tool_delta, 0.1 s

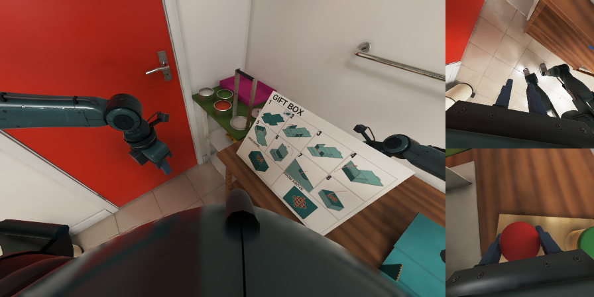R 459 516 384, -31 84 44, 82 0 57, 65. L -186 403 260, 8 100 0, 82 -7 -58, 30. Base. Head 5 50. Camera 1356, 0 77 64, 100 0 0

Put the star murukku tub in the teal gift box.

R506500491500500500491 B500500500
